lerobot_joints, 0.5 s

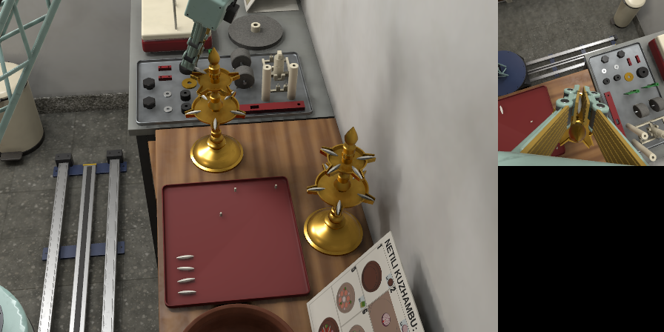R joints 43 39 90 21 58 -120, 690 -471 317, 14 29 -95, 90 -43 0, 6. Torso joints 220. Camera -563 -461 1283, 67 -9 -74, -11 -99 2
{"j1.pos": 42.9, "j2.pos": 39.4, "j3.pos": 90.1, "j4.pos": 21.2, "j5.pos": 58.3, "j6.pos": -119.7, "grip.pos": 3, "t1.pos": 220.0}

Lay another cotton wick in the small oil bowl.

{"j1.pos": 43.0, "j2.pos": 39.5, "j3.pos": 90.5, "j4.pos": 21.5, "j5.pos": 57.8, "j6.pos": -120.2, "grip.pos": 4, "t1.pos": 220.1}
